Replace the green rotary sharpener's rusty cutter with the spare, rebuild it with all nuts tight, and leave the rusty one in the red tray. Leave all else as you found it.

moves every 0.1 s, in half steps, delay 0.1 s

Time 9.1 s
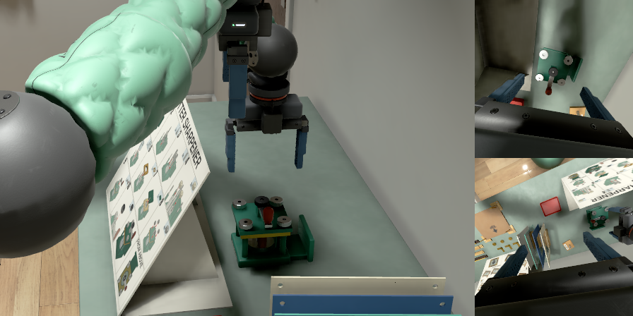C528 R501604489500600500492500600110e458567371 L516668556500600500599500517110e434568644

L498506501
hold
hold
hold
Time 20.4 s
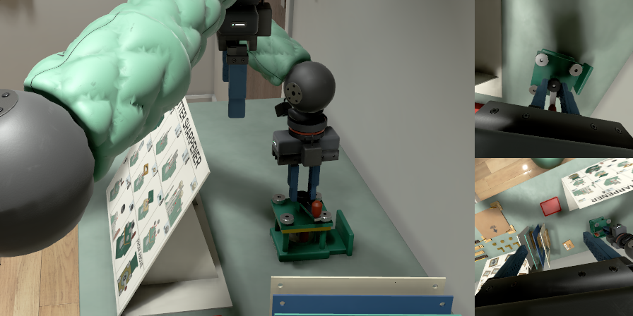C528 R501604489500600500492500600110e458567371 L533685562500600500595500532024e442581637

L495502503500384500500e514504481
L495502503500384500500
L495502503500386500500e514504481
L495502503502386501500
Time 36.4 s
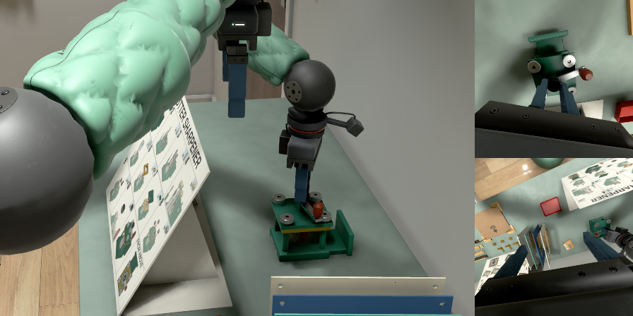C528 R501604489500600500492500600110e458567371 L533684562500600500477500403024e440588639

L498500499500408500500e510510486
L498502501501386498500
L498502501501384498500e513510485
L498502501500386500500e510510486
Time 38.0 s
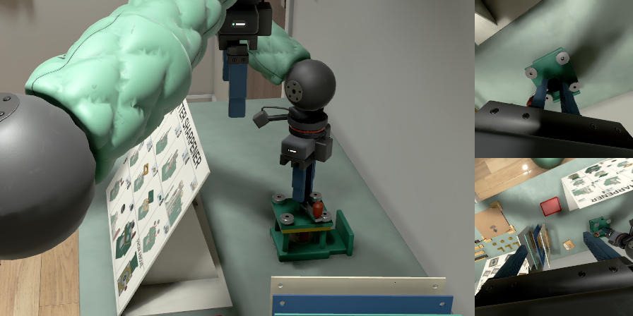C528 R501604489500600500492500600110e458568371 L533684562500600500540500592024e441584638

L496502501502382501500e514506481
L496502501502384501500
L496502501502386501500e511502483
L496502501502384501500
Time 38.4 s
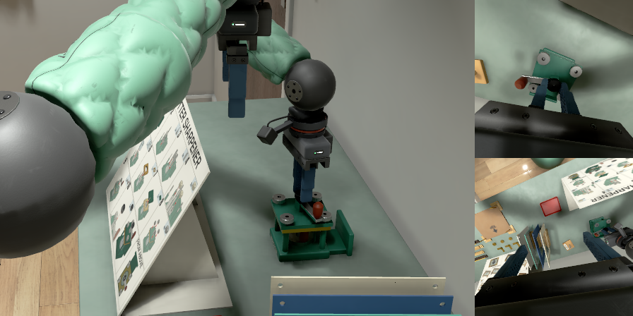C528 R501604489500600500492500600110e458568371 L534684562500600500460500592024e441583638

L496502501502384501500e511502483
L496502501502382501500
L496502501500382500500e514502481
L496502501500388500500
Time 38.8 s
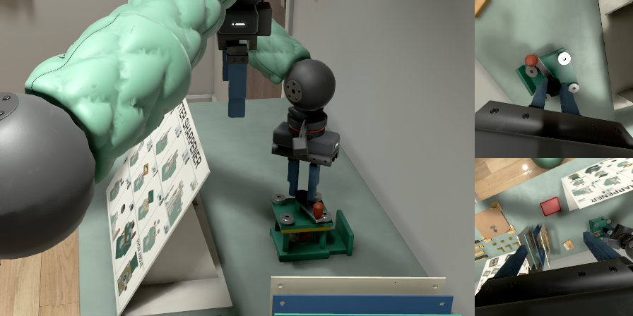C528 R501604489500600500492500600110e458568371 L533684562500600500405500533024e441581637

L496496501500422500500
L496492499502464501500
L498490499
L498492499500498500500
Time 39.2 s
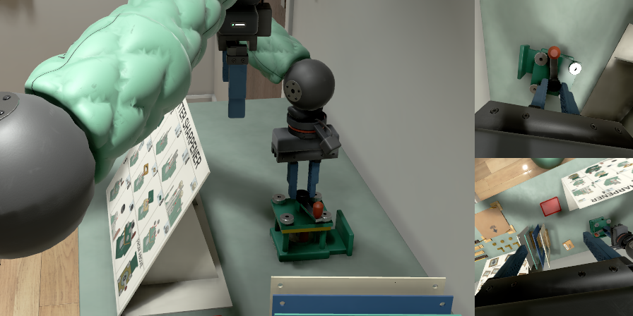C528 R501604489500600500492500600110e458568371 L533684562500600500402500478024e441580637

hold
hold
L498478499
L498460499
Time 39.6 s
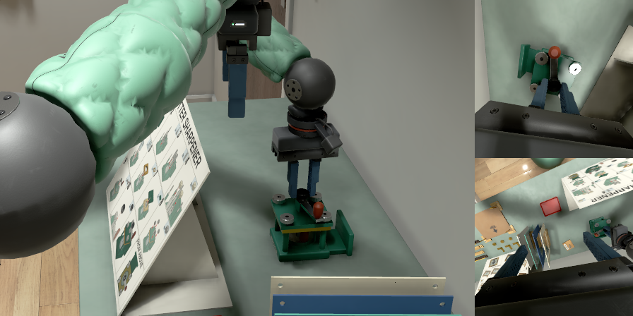C528 R501604489500600500492500600110e458568371 L533683562500600500403500477024e441580637

L501446502500502500500e505484491
L505446510500506500500
L518466522500510500500
L529494534500516500500
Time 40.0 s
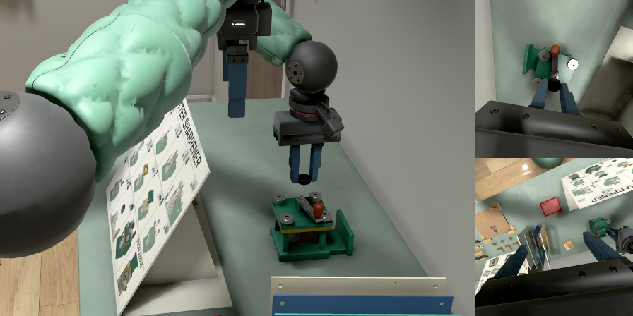C528 R501604489500600500492500600110e458568371 L534676563500600500402500479024e440575638

L537516543500518500500
L542524548500520500500
L548536556500526500500e523542473
L555546567501530498500
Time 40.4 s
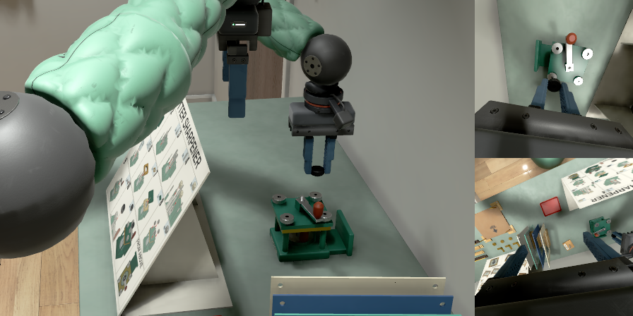C528 R501604489500600500492500600110e458568371 L541676571500600500400500491024e441579638

L555560567501530498500
L549578559502526499500
L535592542502520499500e534578450
L522594525501512498500e529576452
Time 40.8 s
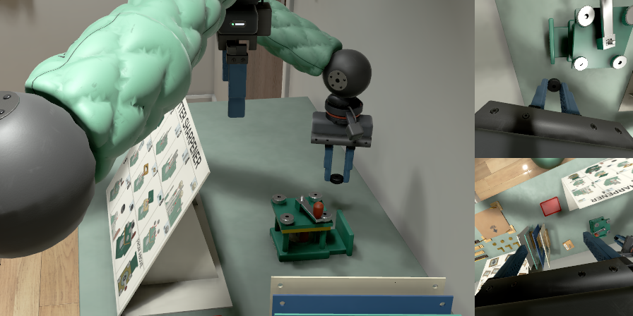C528 R501604489500600500492500600110e458568371 L553689585499600500401499512024e444589634

L509582513501506498500e523566457
L501564504e520556460
L498538499
L497526497500500500510
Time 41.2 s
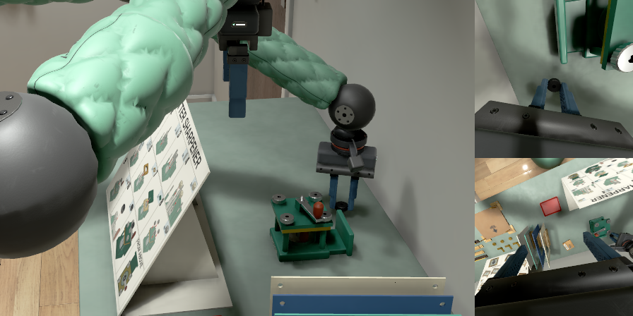C528 R501604489500600500492500600110e458567371 L556706589500600501402500518024e446598630

L499512498
hold
L498498499
hold
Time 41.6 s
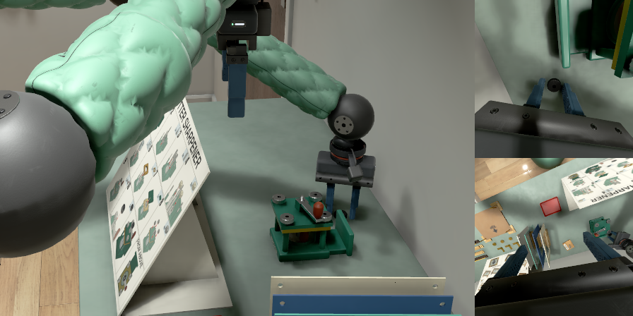C528 R501604489500600500492500600110e458567371 L556711589500600500402499518034e447601628

hold
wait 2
L498476499
L497456497500502500500
L493444494501516498500
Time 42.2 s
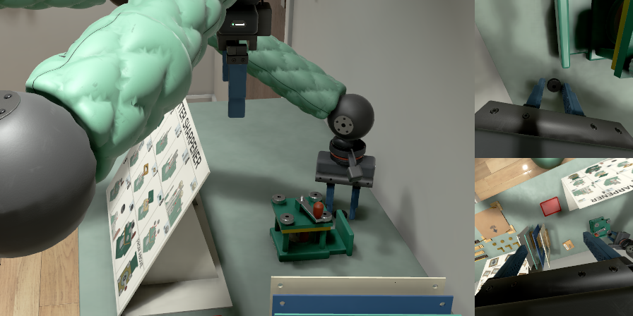C528 R501604489500600500492500600110e458567371 L556710588500600500402499518034e447601629

L486446490500532500500
L483450487500546500500e506486493
L482458482500554500500
L480462477500566500500
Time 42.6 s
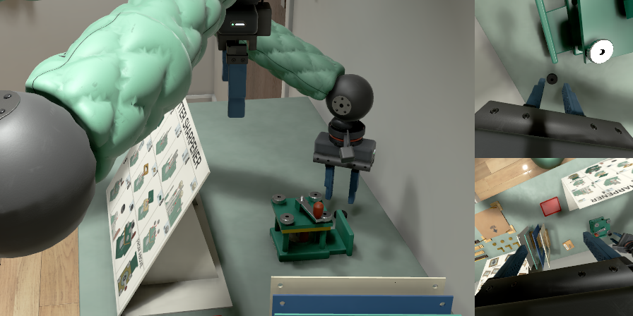C528 R501604489500600500492500600110e458567371 L554699587500600500407500536034e445595632

L476458474499576502500
L471450470501592502500e504490495
L467442463500608500497e506482495
L466438461500616500500e501480498
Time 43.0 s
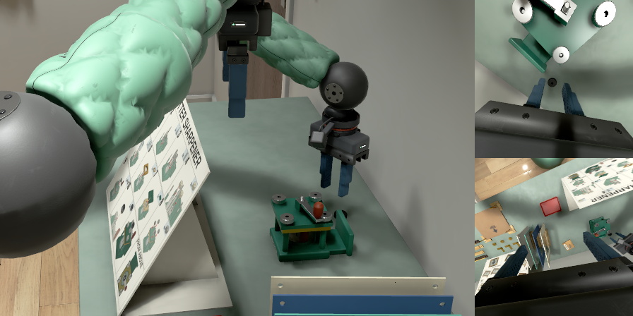C528 R501604489500600500492500600110e458568371 L550691582500600500439500579034e443591636

L463438462500616500500e502490499
L465442462501614502500e501490496
L465442462501614502500e501488496
L466440461499614502500e507486492
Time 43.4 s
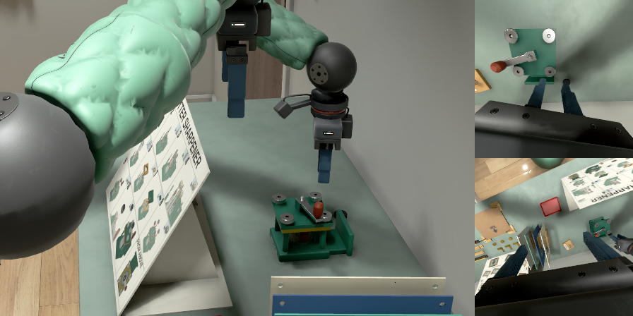C528 R501604489500600500492500600110e458568371 L544681575501600500507500600031e440584639

L465440462499616502500e504490495
L465448462500614500500e507492492
L467462465500610500500e507500492
L475502474500582500500e513514485
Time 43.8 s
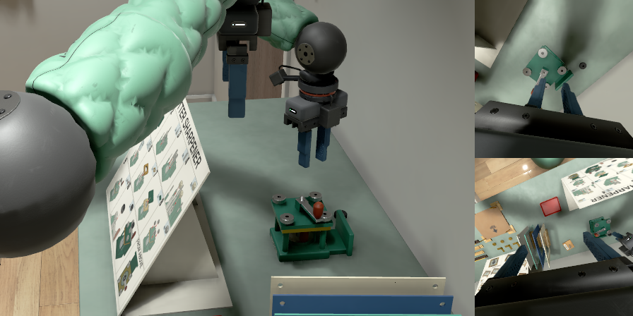C528 R501604489500600500492500600110e458567371 L537668566500600500584499554031e438579641

L484540483499552502500
L492552491499524502500
L497540497500508500500
L498518499
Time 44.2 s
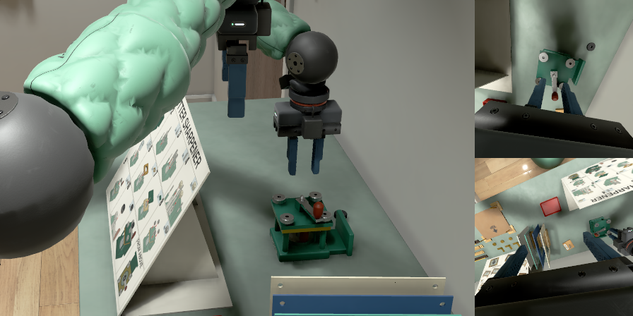C528 R501604489500600500492500600110e458568371 L533672562500600500599500516031e439582641

L496504499
hold
hold
hold
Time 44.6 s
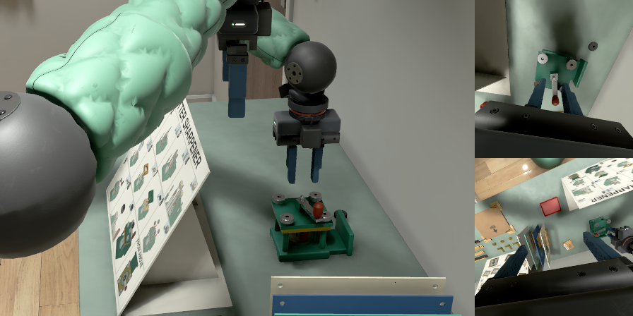C528 R501604489500600500492500600110e458568371 L533676562500600500599500515031e439584641

hold
hold
hold
hold
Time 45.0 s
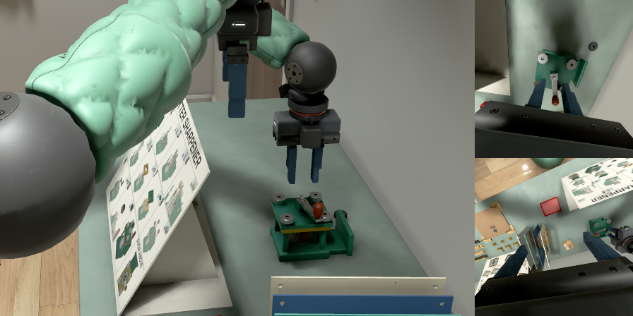C528 R501604489500600500492500600110e458568371 L533676562500600500599500515031e439584640

L498496499500494500500
L498496499500488500500
L498498499500480500500
L498500499500474500500
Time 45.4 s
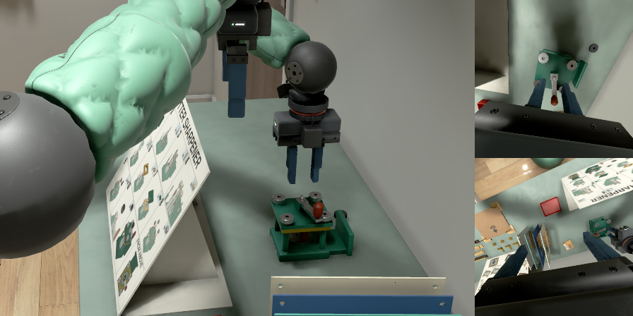C528 R501604489500600500492500600110e458568371 L533676562500600500598500520031e439584640

L498500499500474500500e513508483
L498504499500476500500
L498520499500484500500
L496540499500492500500
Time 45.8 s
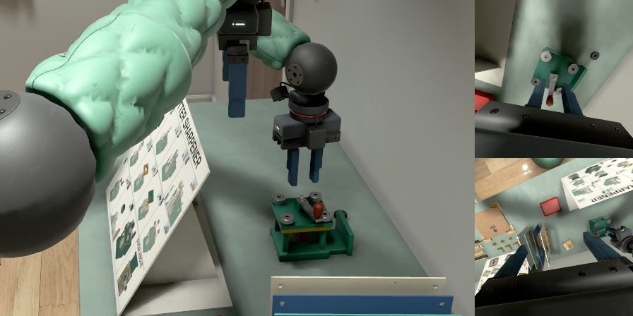C528 R501604489500600500492500600110e458568371 L533677562500600500593500536031e439584640

L498548499
L498544499e517530478
L498536499
L496524499
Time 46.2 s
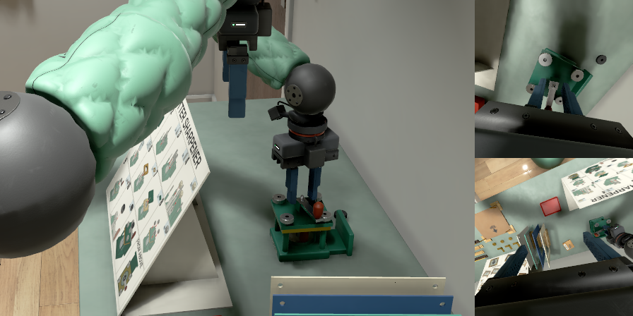C528 R501604489500600500492500600110e458568371 L533687562500600500592500539031e440589639

L498510499
hold
L498496499
L496496499502500501479
hold
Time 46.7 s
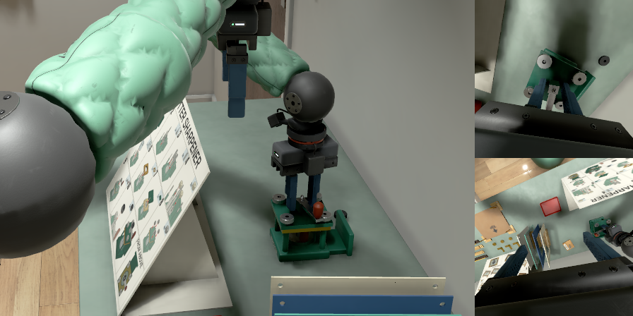C528 R501604489500600500492500600110e458568371 L533690562500600500592500539031e441590639

L499496498
hold
hold
hold
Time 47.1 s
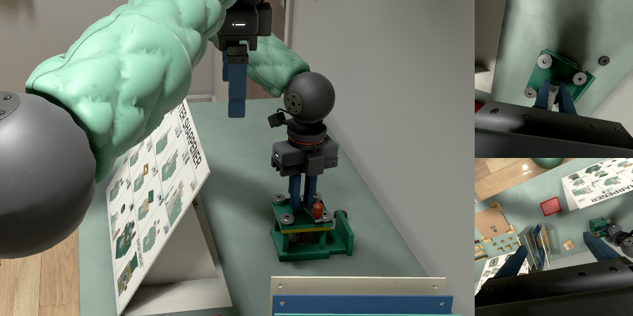C528 R501604489500600500492500600110e458568371 L533690562499600501592500539017e441590638

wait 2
L498482499
L498468499
L498458499
L496456499500498500500
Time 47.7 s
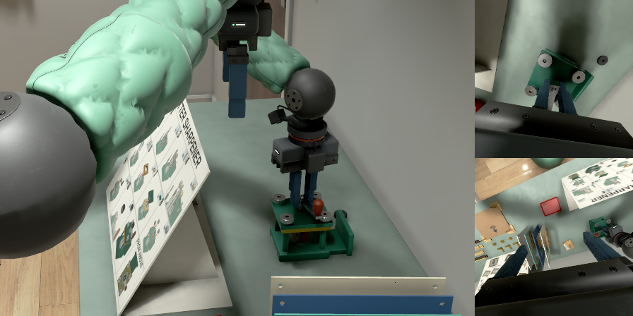C528 R501604489500600500492500600110e458568371 L533687562500600501592500539017e441589639

L498452501500496500500e504486493
L501450504500490500500e504484493
L505464518502472501500e504492493
L510484530502454501500e507504492
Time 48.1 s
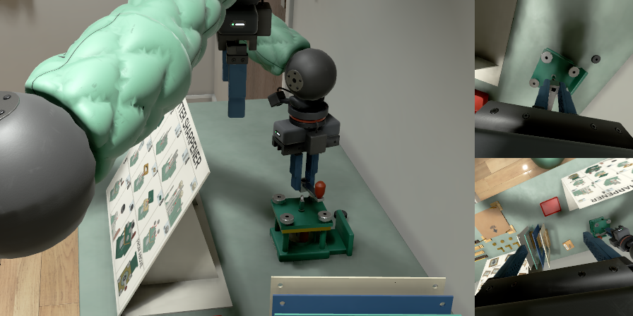C528 R501604489500600500492500600110e458568371 L533678563500600501591500542017e439584640

L511504539502444501500e507510492
L513510541503438503500
L516520553503422503500
L520524560503406503500e510528488
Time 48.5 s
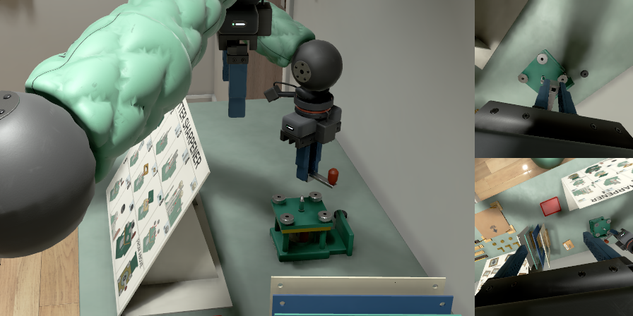C528 R501604489500600500492500600110e458568371 L536678570498600502569500573017e439583641

L520530571503394505500e512532487
L522532571502388507500e513530485
L525534576500382506500e510536486
L526532573499384504500e507540490
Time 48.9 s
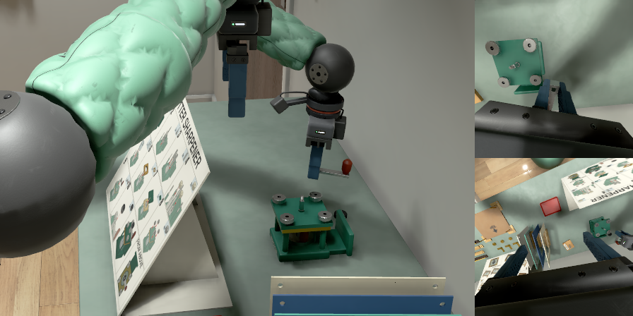C528 R501604489500600500492500600110e458567371 L541684584492600500503500600017e438587642

L524532572499386504500e507542490
L526532573496384505500e508542488
L524530566495392503500e510542488
L525530564496396501500e507540490
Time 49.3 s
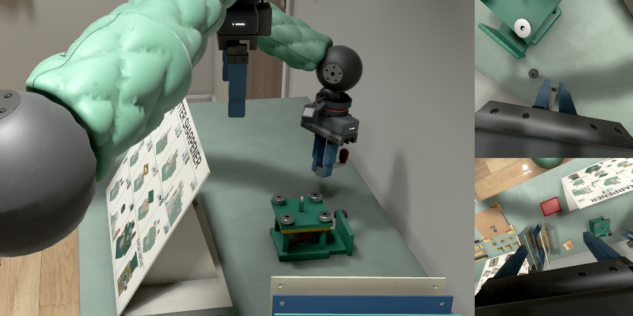C528 R501604489500600500492500600110e458567371 L546691597491599493436500577017e437593643

L520522552496414501500e508532488
L518520545496426501500
L514522536496438499500
L513528533498446499500
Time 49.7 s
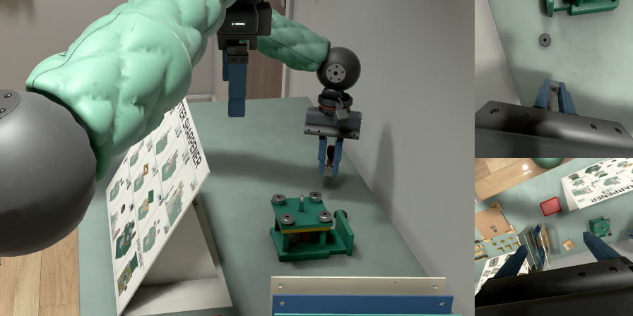C528 R501604489500600500492500600110e458568371 L551698611497599484401500513017e436597645

L508536523498462499500
L505540512501478498500
L501532502501492498500
L498522499500498500513e522528467
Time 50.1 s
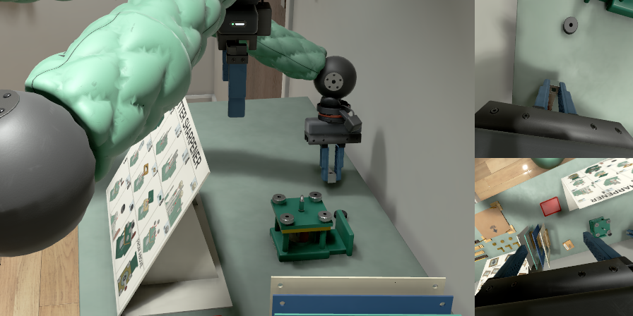C528 R501604489500600500492500600110e458568371 L554706616502598483401500485017e435602645

L498508499
L499498498502500499500
L496496499
hold
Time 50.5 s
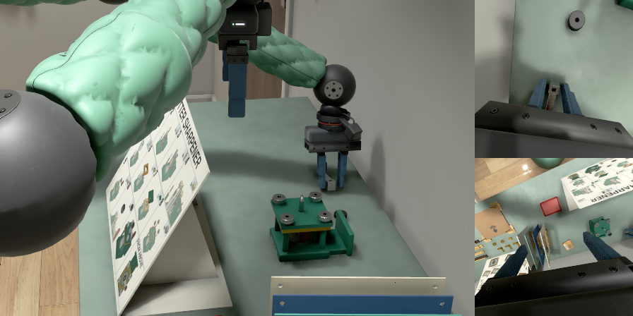C528 R501604489500600500492500600110e458567371 L554710616503598482401500484030e436603643

hold
hold
hold
hold
L497494495
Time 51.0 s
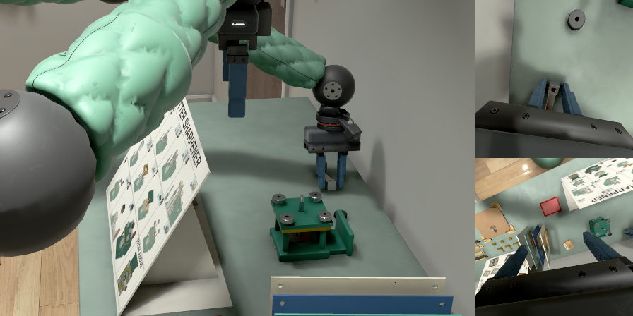C528 R501604489500600500492500600110e458567371 L554710616503599483401500483030e436603643

hold
hold
hold
L498474499
L498452499
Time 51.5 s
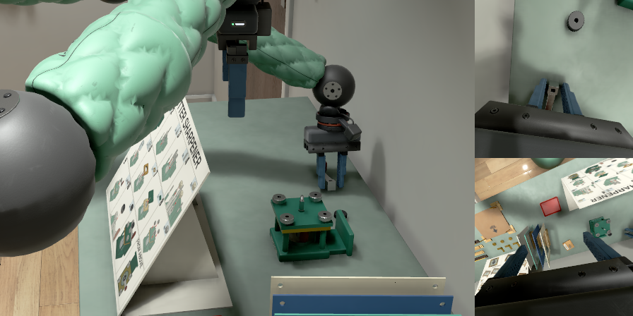C528 R501604489500600500492500600110e458567371 L554710616503599483401500483030e436603644

L498432499500502500500
L495432496500506500500
L493436489500524500500e513482485
L486454483502542501500
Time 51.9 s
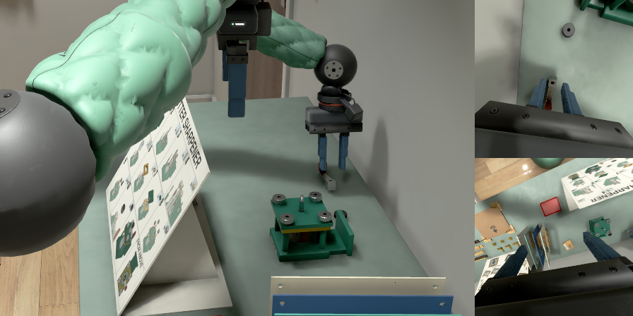C528 R501604489500600500492500600110e458567371 L554699616503599483401501485030e434598647

L485468479502554501500
L483482480502560501500
L480484475504576501500e526512468
L475482472504590499500e526506470
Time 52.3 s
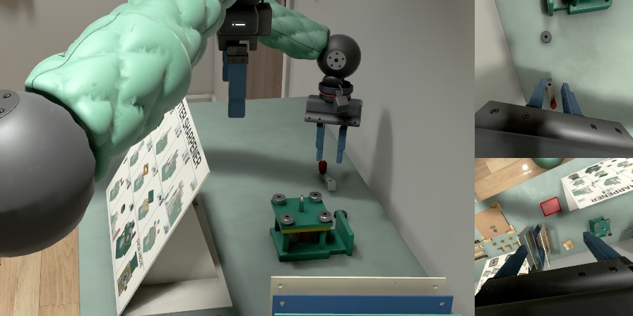C528 R501604489500600500492500600110e458568371 L551692612496599484404500526030e434595646

L473480465504604499500e526502468
L471478464502614499500e521502473
L472476462502614499500e520500475
L473476465503616497500e516498480
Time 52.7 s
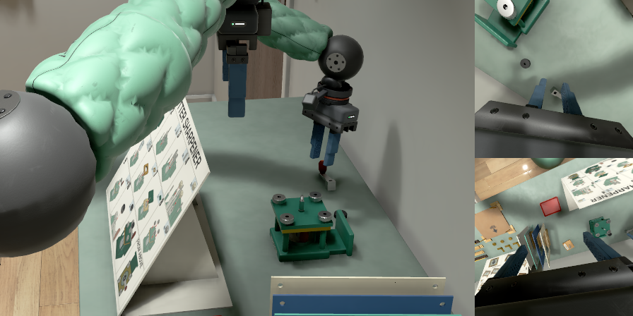C528 R501604489500600500492500600110e458568371 L546689606489599493448500585030e436592645

L475478465501616496500e518496480
L475480465501618498500e513494483
L475478463499618498500e509494490
L475478463499616498500e506502493
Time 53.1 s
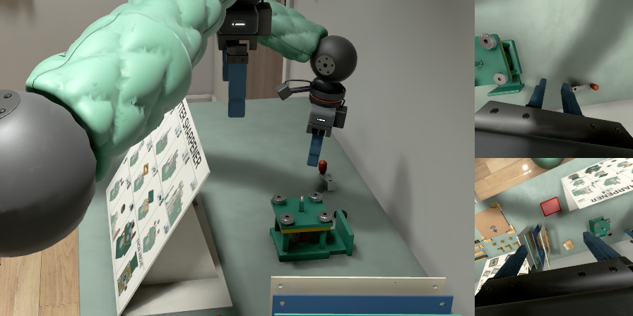C528 R501604489500600500492500600110e458568371 L541685600489599502518499598030e435589645

L474478461499618498500e503504497
L476476461499616498503e503500497
L477478460496618499500e501496498
L476480461496616501500e501500498
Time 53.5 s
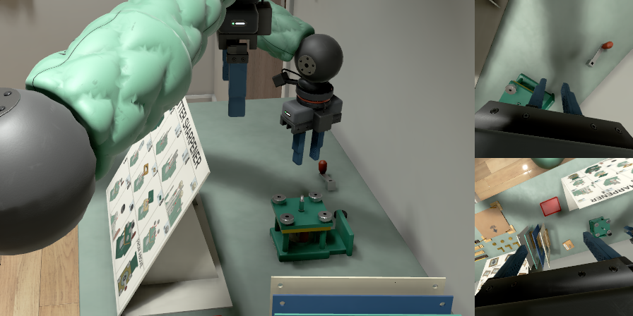C528 R501604489500600500492500600110e458567371 L536681591497600508590499544033e433586648

L477478460496618501500e503504497
L477478460496616501500e503506497
L477478460495616503500e506502493
L475478459497618503500e506504493
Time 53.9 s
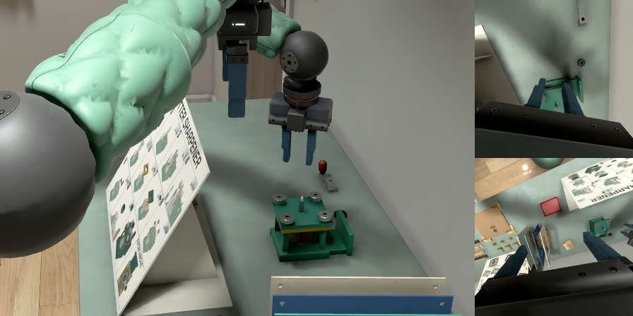C528 R501604489500600500492500600110e458568371 L532678584501600506596500473033e431584650

L475480459497616503500e509504490
L474480461497612503500e509504490
L477482466499600504500e512506487
L480482471499584502500e512504487
